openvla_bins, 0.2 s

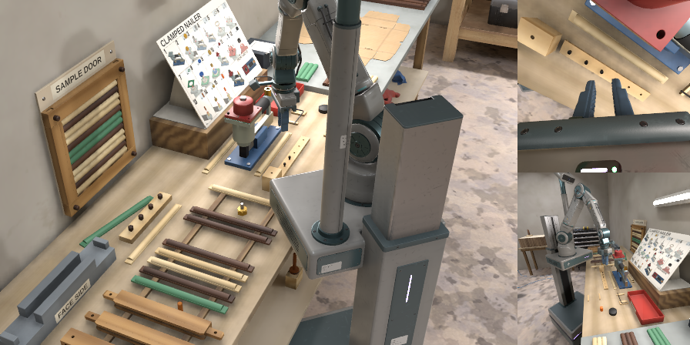R 73 -144 1952, 1 81 59, -24 -57 78, 22. Base. Camera 1179, -1 -81 -59

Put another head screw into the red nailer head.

141 155 147 128 120 122 50 128 128 128
